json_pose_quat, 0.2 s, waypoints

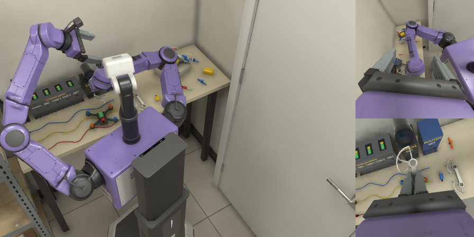R 452 -133 167, 58 -23 -79, -36 -93 0, 11. L 306 -62 512, -6 -78 -63, -86 36 -37, 94. Base. Camera -637 470 1318, 46 -48 -75, -71 -71 2
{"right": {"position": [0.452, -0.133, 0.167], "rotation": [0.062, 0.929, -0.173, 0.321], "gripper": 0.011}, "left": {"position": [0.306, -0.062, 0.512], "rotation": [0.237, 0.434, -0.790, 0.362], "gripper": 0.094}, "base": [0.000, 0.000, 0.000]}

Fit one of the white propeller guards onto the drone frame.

{"right": {"position": [0.448, -0.078, 0.126], "rotation": [0.061, 0.928, -0.183, 0.319], "gripper": 0.000}}
